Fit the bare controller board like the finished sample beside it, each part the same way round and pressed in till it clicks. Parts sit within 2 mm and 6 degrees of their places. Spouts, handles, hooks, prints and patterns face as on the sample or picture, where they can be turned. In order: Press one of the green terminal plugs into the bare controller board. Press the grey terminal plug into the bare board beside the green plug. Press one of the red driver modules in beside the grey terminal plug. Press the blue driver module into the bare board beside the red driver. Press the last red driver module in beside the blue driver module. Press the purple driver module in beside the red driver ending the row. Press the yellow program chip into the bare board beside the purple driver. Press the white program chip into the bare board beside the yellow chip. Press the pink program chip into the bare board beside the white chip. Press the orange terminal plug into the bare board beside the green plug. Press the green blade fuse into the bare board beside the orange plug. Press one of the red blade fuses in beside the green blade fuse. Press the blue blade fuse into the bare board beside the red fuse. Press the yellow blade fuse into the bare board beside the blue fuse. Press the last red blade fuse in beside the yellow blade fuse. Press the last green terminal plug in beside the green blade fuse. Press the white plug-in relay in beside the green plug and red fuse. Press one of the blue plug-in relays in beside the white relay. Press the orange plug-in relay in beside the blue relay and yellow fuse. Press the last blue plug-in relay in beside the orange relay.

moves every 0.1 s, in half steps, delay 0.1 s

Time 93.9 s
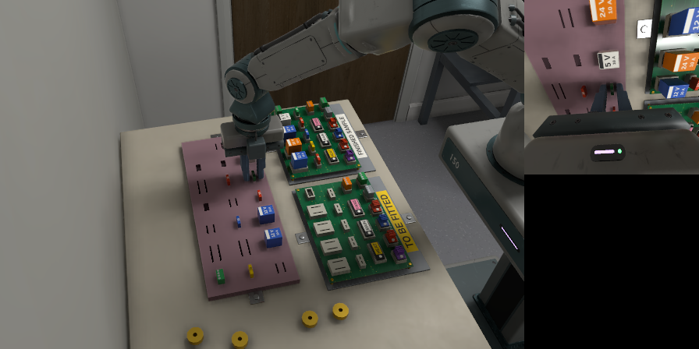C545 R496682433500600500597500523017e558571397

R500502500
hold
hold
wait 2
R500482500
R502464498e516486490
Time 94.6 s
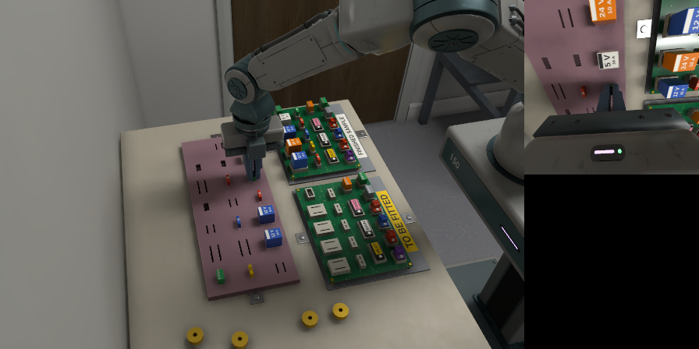C545 R496682433500600500597500523004e558571397

R515450496e528474488
R532454491e536466487
R560466481e550454487
R583482472e559448483
R598494468e565448484
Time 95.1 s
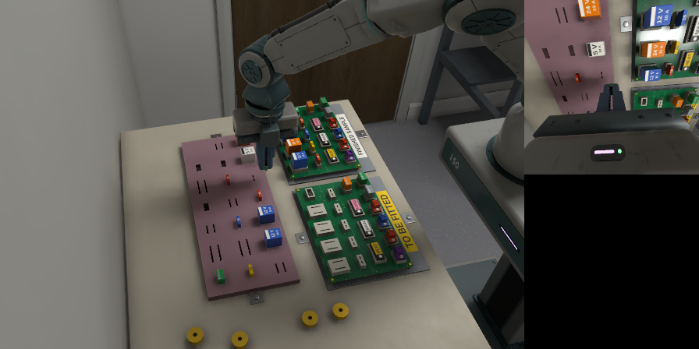C545 R505672430499600500597501523004e565564394

R600498467502500498500e567452486
R600500467e568456490
R598500468e568458494
R579500474e553466498
R555500482e536478501
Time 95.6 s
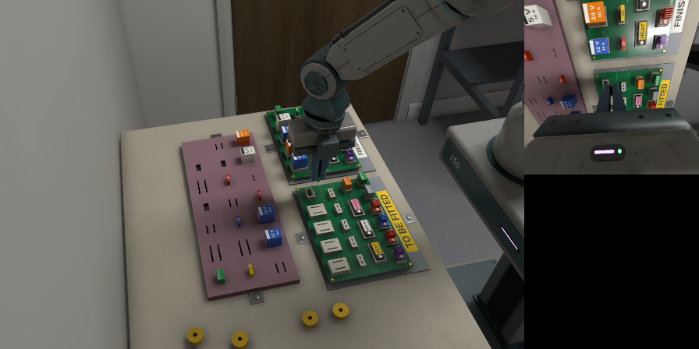C545 R529672422500600501597500523004e582552392

R528500492e518490501
hold
hold
hold
hold
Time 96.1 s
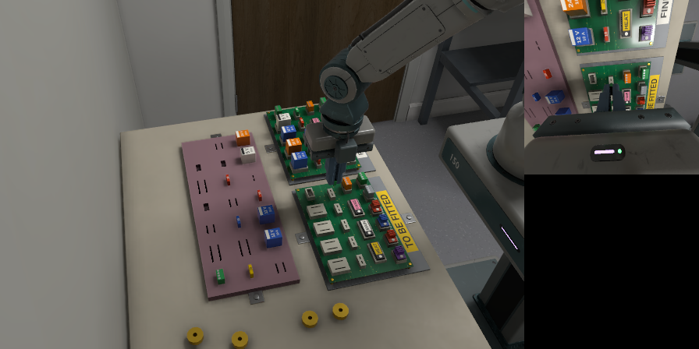C545 R535672420500600501597500523004e588549392

hold
R498518500
R498534498
R500534500
R500524500
R500526500
